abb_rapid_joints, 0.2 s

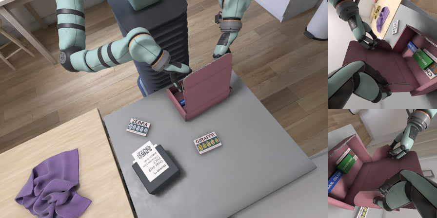R joints 45 37 -37 108 66 -78 0, 528 -85 162, 45 -12 -89, 32 95 4, 1, tips 13 30 104, 18 41 104, 4 47 103. L joints 62 50 -61 109 62 -61 18, 526 80 163, 44 14 -89, -38 93 -4, 1, tips 12 -29 104, 17 -39 103, 3 -46 104. Torso joints 285. Base. Camera 843 -227 705, -46 8 -88, 43 89 -14
T_ROB_R: MoveAbsJ [45.4,37.1,-36.5,107.5,66.2,-77.5,-0.3], vmax, fine, tool0;
T_ROB_R: g_MoveTo 1.2;
T_ROB_R: Set_thumb [13.5,30.1,104.1];
T_ROB_R: Set_index [17.6,40.9,103.9];
T_ROB_R: Set_middle [3.9,46.7,103.3];
T_ROB_L: MoveAbsJ [61.8,49.7,-60.5,109.3,61.8,-61.5,17.7], vmax, fine, tool0;
T_ROB_L: g_MoveTo 0.6;
T_ROB_L: Set_thumb [11.7,-29.4,104.0];
T_ROB_L: Set_index [17.3,-39.1,103.2];
T_ROB_L: Set_middle [3.3,-46.1,104.3];
Set_torso [284.7];
Set_base [0.0,0.0,0.0];

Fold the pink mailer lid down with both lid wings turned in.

T_ROB_R: MoveAbsJ [45.4,37.0,-36.6,107.5,66.2,-77.5,-0.3], vmax, fine, tool0;
T_ROB_R: g_MoveTo 0.0;
T_ROB_R: Set_thumb [14.6,42.0,100.0];
T_ROB_R: Set_index [17.1,34.2,101.0];
T_ROB_R: Set_middle [3.9,46.8,103.3];
T_ROB_L: MoveAbsJ [61.5,47.6,-60.1,109.4,58.4,-66.3,25.8], vmax, fine, tool0;
T_ROB_L: g_MoveTo 0.0;
T_ROB_L: Set_thumb [14.1,-41.5,100.0];
T_ROB_L: Set_index [17.1,-35.6,101.6];
T_ROB_L: Set_middle [3.5,-44.0,103.6];
Set_base [0.1,0.1,0.0];
